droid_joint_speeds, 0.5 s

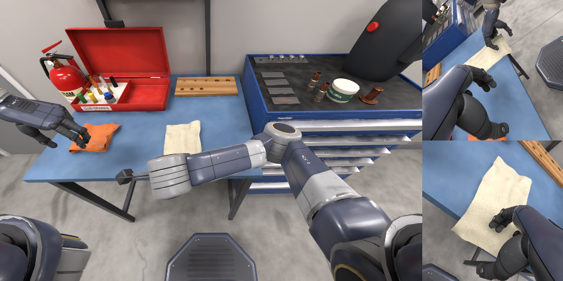R joints -10 71 -80 109 43 -113 100, 318 95 869, -10 -1 -99, 99 7 -10, 65, tips 15 6 124, 23 87 125, 6 87 125, -9 41 66, -21 39 59. L joints 86 91 -69 83 127 -105 -76, 363 392 1000, 0 0 -100, -8 100 0, 65, tips 15 -7 124, 24 -86 125, 7 -87 125, -10 -41 66, -21 -39 59. Torso joints 485. Base. Head 0 52. Camera 108 2 1340, 61 0 -79, 0 -100 0

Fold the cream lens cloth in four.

[-0.02, 0.15, 0.01, 0.00, 0.17, 0.00, 0.06, 0.08, 0.000, -0.023, 0.000, 0.000, 0.022, 0.000, 0.000, 0.024, -0.001, 0.000, 0.000, 0.000, 0.000, 0.000, 0.000, 0.00, 0.00, 0.00, 0.00, 0.00, 0.00, 0.00, 0.33, 0.000, 0.000, 0.000, 0.000, 0.000, 0.000, 0.000, 0.000, 0.000, 0.000, 0.000, 0.000, 0.000, 0.000, 0.000, -0.001, 0.000, 0.000, 0.000, 0.00, 0.00]
